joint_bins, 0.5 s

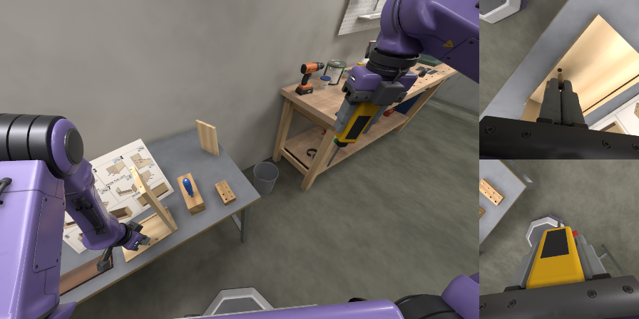R joints 149 56 62 99 -4 -138 -80, 433 -290 520, 1 -1 -100, -12 -99 0, 46. L joints 122 4 -21 124 -77 30 17, 369 345 64, 18 -12 -98, 52 85 -1, 6. Torso joints 825. Base. Camera 130 -5 760, 67 -5 -74, -8 -100 0

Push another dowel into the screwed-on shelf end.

128 127 128 128 128 128 128 98 122 127 129 125 135 130 123 0 128 128 128 128
